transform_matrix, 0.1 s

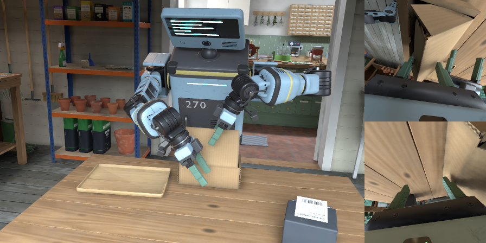R 648 53 70, 0 59 -81, -100 1 1, 85. L 516 64 152, -8 -45 -89, 100 0 -9, 55. Camera 1634 141 513, -95 -16 -26, -17 98 3
right matrix: -0.011 -1.000 -0.001 0.648 -0.806 0.008 0.592 0.053 -0.592 0.007 -0.806 0.070; gripper: 0.085
left matrix: -0.041 0.996 -0.084 0.516 0.893 -0.001 -0.451 0.064 -0.449 -0.093 -0.889 0.152; gripper: 0.055

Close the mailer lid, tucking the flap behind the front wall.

right matrix: -0.011 -1.000 -0.002 0.647 -0.805 0.008 0.593 0.053 -0.593 0.008 -0.805 0.070
left matrix: -0.037 0.996 -0.076 0.517 0.892 -0.001 -0.451 0.064 -0.450 -0.085 -0.889 0.150
